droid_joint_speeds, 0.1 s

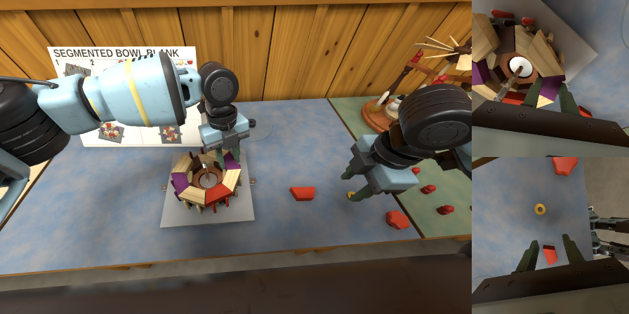R joints 116 71 -83 134 90 -92 -23, 375 -296 93, 1 0 -100, -100 7 -1, 47. L joints 122 12 -94 86 103 -86 -85, 483 -6 77, -19 -7 -98, 38 -92 0, 34. Torso joints 354. Base. Head -4 53. Camera 206 -5 456, 60 -4 -80, -7 -100 0

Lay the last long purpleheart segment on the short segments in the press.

[0.00, 0.00, 0.00, 0.00, 0.00, 0.00, 0.00, 0.57, 0.00, 0.00, 0.00, 0.00, 0.00, 0.00, 0.00, 0.61, 0.000, 0.000, 0.000, 0.00, 0.00, 0.00]
